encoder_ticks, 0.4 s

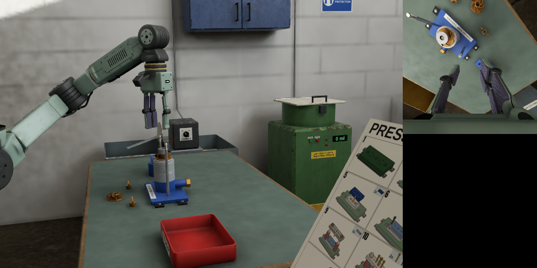R joints -57 114 64 86 65 115 98, 693 73 191, 0 0 -100, -68 74 0, 44. Torso joints 551. Base. Camera 582 -1113 370, 19 96 -18, 98 -20 -3
1397,3345,2777,3026,2791,3358,3157,44,551,0,0,2048

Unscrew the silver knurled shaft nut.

1498,3330,2776,3057,2795,3350,3459,44,550,0,0,2048
